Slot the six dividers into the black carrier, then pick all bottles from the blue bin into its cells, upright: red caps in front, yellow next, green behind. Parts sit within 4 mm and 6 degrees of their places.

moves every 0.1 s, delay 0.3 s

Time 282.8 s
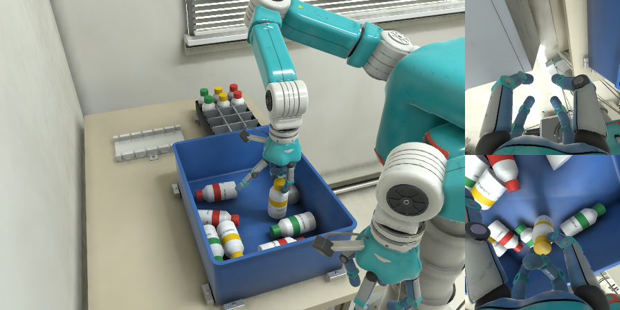C537 R522644410500600500592500540072t500398602i518500627m500483579r481500627e517569479 L547626328501600500428501570043t500528623i528500623m500472623r472500623e611558299

R499452506500495500500
R497453513500493500500e511484516
R494460524500492500500e513487525
R491468534500491500500
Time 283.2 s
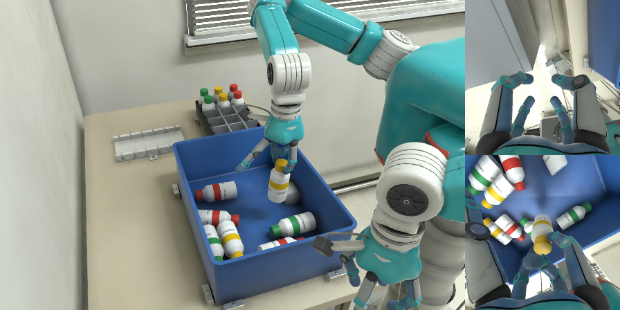C537 R522629411500600500590500543072t500398602i518500627m500483579r481500627e519563482 L547626328501600500428501570043t500528623i528500623m500472623r472500623e611558299

R487480544500490500500
R485489551501490500500
R484495556501490500500
R484498557500490500500
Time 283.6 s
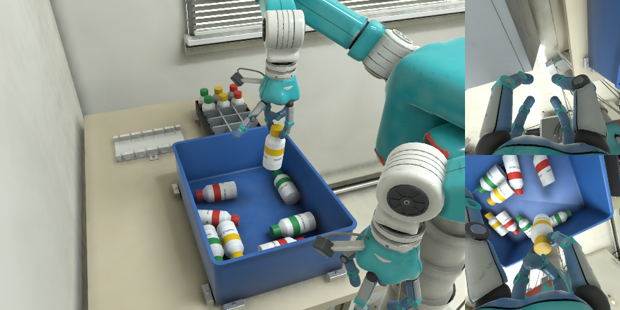C537 R518613422500600500584500554072t500398602i518500627m500483579r481500627e524558493 L547626328501600501428501570043t500528623i528500623m500472623r472500623e611558299

R483500557500490500500
R483500557501491500500
R483500557501491501500
R484500557500490501500
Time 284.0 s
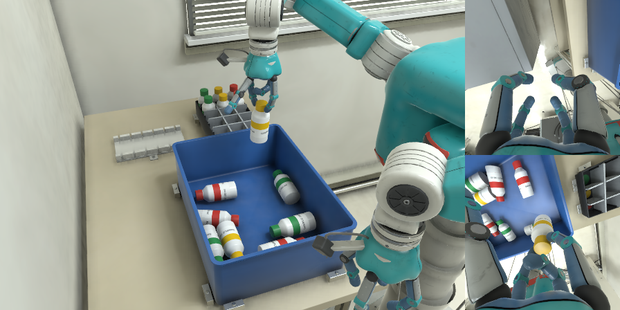C537 R511612446501600500575500566072t500398602i518500627m500483579r481500627e533563513 L547625328501600501428501570043t500528623i528500623m500472623r472500623e611558299

R484500557500490500500
R483499557501491500500
R483499557501491500500
R484500556500490500500
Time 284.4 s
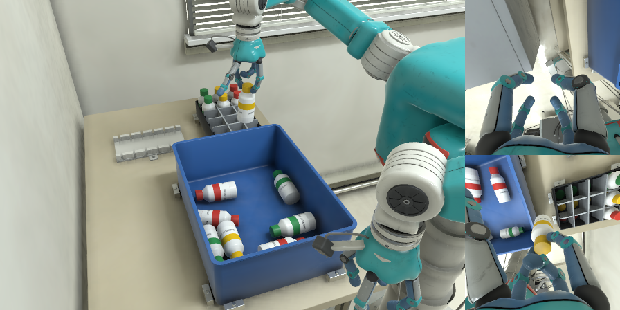C537 R504613471500600500565500576072t500398602i518500627m500483579r481500627e546568527 L547625328501600501428501570043t500528623i528500623m500472623r472500623e611558299

R485502553500491500500e514507510
R486505548500492501500
R488508538500493501500
R492510529501495500500
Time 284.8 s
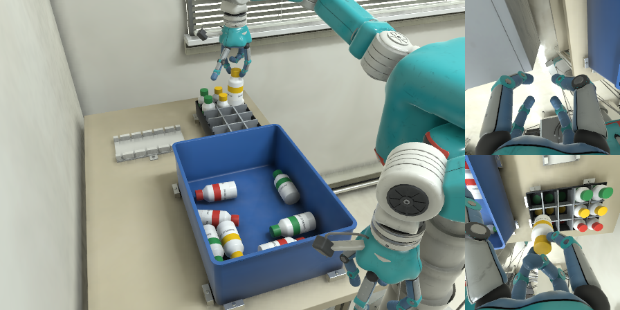C537 R497614496501600500554500584072t500398602i518500627m500483579r481500627e555571534 L547625328501600500428501570043t500528623i528500623m500472623r472500623e611558299

R495509518501497500500
R497508510500498501500
R499506504500499501500
R501503501
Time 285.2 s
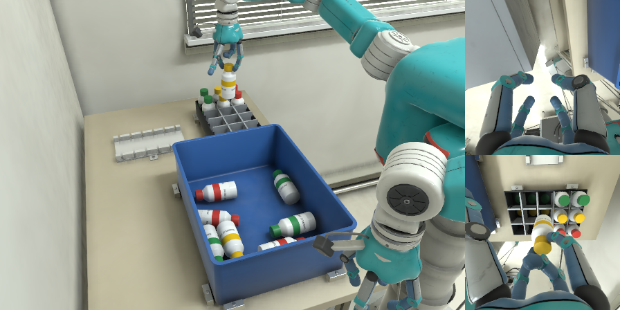C537 R492618511501600500547499589072t500398602i518500627m500483579r481500627e559573537 L547625328501600500428501570043t500528623i528500623m500472623r472500623e611558299

R501501500
hold
hold
hold
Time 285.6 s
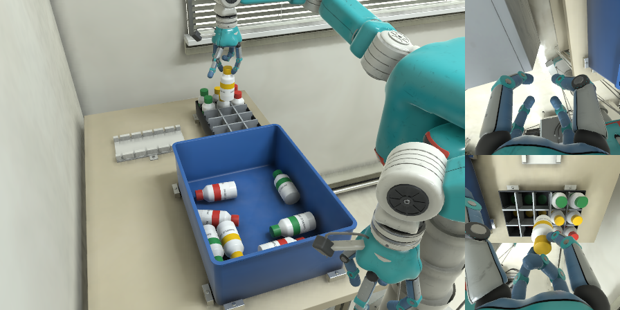C537 R491621513500600500545500589072t500398602i518500627m500483579r481500627e559573537 L547625328501600500428501570043t500528623i528500623m500472623r472500623e611558299

R502506499
R503514499
R502517499
R502517499
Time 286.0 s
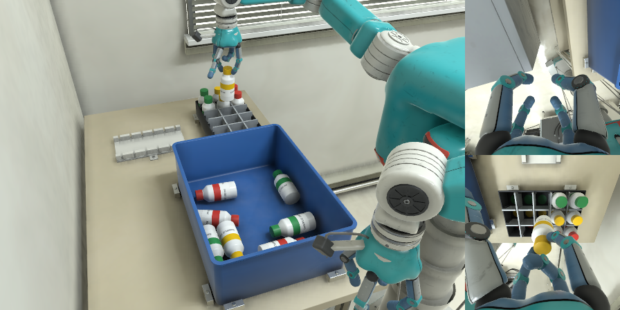C537 R491621513500600500546500589072t500398602i518500627m500483579r481500627e559573537 L547625328501600500428501570043t500528623i528500623m500472623r472500623e611558299

R501515499
R501513500
R501511500
R501509500
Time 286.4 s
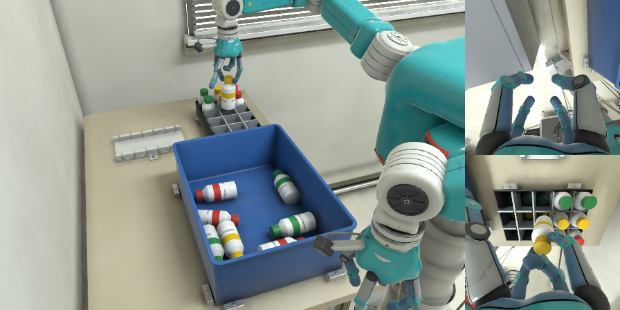C537 R492629512500600501546499589072t500398602i518500627m500483579r481500627e560573537 L547625328501600500428501570043t500528623i528500623m500472623r472500623e611558299

R501504500
hold
hold
R499509501499500498500
